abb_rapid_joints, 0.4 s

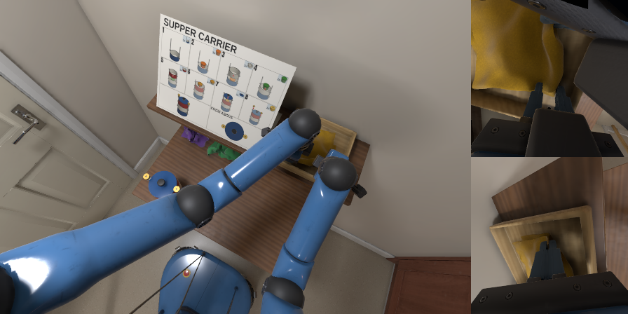R joints -4 27 100 -5 -95 -83, 669 -191 367, 52 -4 -85, -85 7 -52, 3. L joints -28 50 60 -1 -102 -61, 654 -81 356, 14 -5 -99, -99 -3 -14, 25. Torso joints 841. Base. Camera 293 -51 1037, 36 17 -92, 47 -88 2
T_ROB_R: MoveAbsJ [-4.1,26.8,99.8,-4.6,-95.2,-83.1], vmax, fine, tool0;
T_ROB_R: g_MoveTo 3.0;
T_ROB_L: MoveAbsJ [-27.7,50.2,60.2,-0.9,-102.0,-61.0], vmax, fine, tool0;
T_ROB_L: g_MoveTo 24.9;
Set_torso [841.0];
Set_base [0.0,0.0,0.0];

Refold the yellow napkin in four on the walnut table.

T_ROB_R: MoveAbsJ [-4.1,26.7,99.8,-4.6,-95.2,-83.1], vmax, fine, tool0;
T_ROB_R: g_MoveTo 3.6;
T_ROB_L: MoveAbsJ [-27.5,50.9,58.7,-0.9,-101.3,-61.1], vmax, fine, tool0;
T_ROB_L: g_MoveTo 16.1;
Set_base [0.1,0.0,0.0];
